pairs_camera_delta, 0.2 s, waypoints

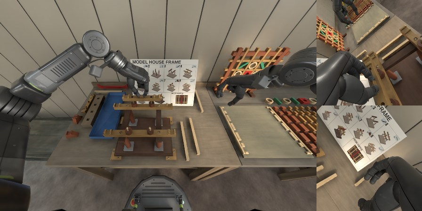R 291 -29 457, 0 66 75, -42 -68 60, 38, tips 15 20 125, 24 74 125, 6 73 126, -10 40 66, -21 39 59. L -73 -50 456, 2 63 78, -100 1 1, 1, tips 18 -35 124, 19 -58 126, 6 -45 63, -10 -43 56, -22 -42 51. Base. Head 0 45. Camera 1348, 0 -66 -75

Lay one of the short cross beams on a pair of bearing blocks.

R: position x=+0 y=+0 z=+0 thumb thumb_x=+0 thumb_y=+0 thumb_z=+0 index index_x=+0 index_y=-1 index_z=+0 middle middle_x=+0 middle_y=-1 middle_z=+0 ring ring_x=+0 ring_y=+0 ring_z=+0 little little_x=+0 little_y=+0 little_z=+0 | L: position x=+0 y=+5 z=+6 rotation rx=+0.0 ry=-0.1 rz=+0.0 grip=-1 thumb thumb_x=+3 thumb_y=-23 thumb_z=-9 index index_x=+1 index_y=+22 index_z=-10 middle middle_x=+0 middle_y=+0 middle_z=+0 ring ring_x=+0 ring_y=+1 ring_z=+1 little little_x=+0 little_y=+0 little_z=+0 | base forward=+0 left=+0 turn_left=+0.0 | head pan=+0.0 tilt=-0.1
